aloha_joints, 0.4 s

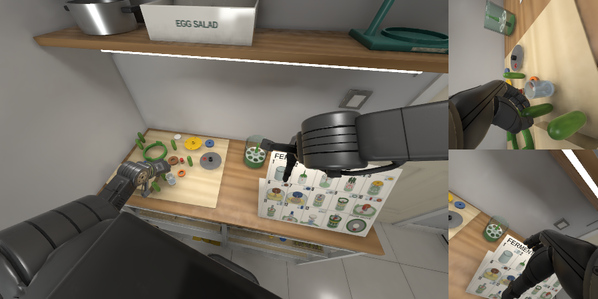R joints 134 22 -117 133 -101 68 -69, 402 -29 1217, 0 0 -100, 100 0 0, 81, tips 13 -10 103, 18 89 104, 3 90 105, -11 90 102, -24 88 86. L joints -35 31 26 123 32 -56 -42, 344 447 946, 15 52 -84, -87 48 14, 15, tips 13 -25 104, 20 -52 105, 5 -53 105, -8 -34 53, -18 -33 48. Torso joints 872. Base. Head 24 49. Camera 123 33 1538, 59 26 -76, 41 -91 0
[-0.604, 0.547, 0.457, 2.140, 0.567, -0.974, -0.729, 0.18, 0.013, -0.025, 0.104, 0.020, -0.052, 0.105, 0.005, -0.053, 0.105, -0.008, -0.034, 0.053, -0.018, -0.033, 0.048, 2.345, 0.389, -2.037, 2.314, -1.770, 1.185, -1.206, 1.00, 0.013, -0.010, 0.103, 0.018, 0.089, 0.104, 0.003, 0.090, 0.105, -0.011, 0.090, 0.102, -0.024, 0.088, 0.086, 0.872, 0.000, 0.000, 0.000, 0.419, 0.860]

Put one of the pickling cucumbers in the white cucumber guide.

[-0.571, 0.645, 0.529, 2.267, 0.652, -1.149, -0.656, 0.00, 0.013, -0.030, 0.103, 0.020, -0.048, 0.104, 0.005, -0.052, 0.105, -0.009, -0.035, 0.051, -0.018, -0.034, 0.045, 2.344, 0.389, -2.037, 2.313, -1.771, 1.185, -1.206, 1.00, 0.013, -0.010, 0.103, 0.018, 0.089, 0.104, 0.003, 0.090, 0.105, -0.011, 0.090, 0.102, -0.024, 0.088, 0.086, 0.872, 0.000, 0.000, 0.000, 0.420, 0.860]
